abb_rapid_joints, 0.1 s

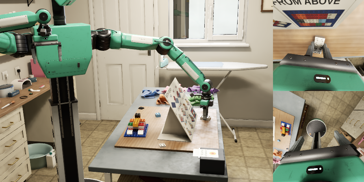R joints 111 41 -83 126 -65 97 -93, 404 -130 1347, 0 0 -100, 0 -100 0, 110. L joints 62 77 -118 49 129 -46 0, 361 830 873, 0 0 -100, -66 75 0, 31. Torso joints 831. Base. Camera 1979 -308 1604, -89 36 -27, 39 92 -3
T_ROB_R: MoveAbsJ [110.8,41.0,-83.5,125.8,-65.3,96.7,-92.8], vmax, fine, tool0;
T_ROB_R: g_MoveTo 110.0;
T_ROB_L: MoveAbsJ [62.1,76.6,-118.1,49.5,128.6,-46.1,0.1], vmax, fine, tool0;
T_ROB_L: g_MoveTo 30.6;
Set_torso [830.9];
Set_base [0.0,0.0,0.0];

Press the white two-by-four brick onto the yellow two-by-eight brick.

T_ROB_L: MoveAbsJ [64.0,78.1,-118.1,51.5,126.0,-46.9,1.7], vmax, fine, tool0;
T_ROB_L: g_MoveTo 20.9;
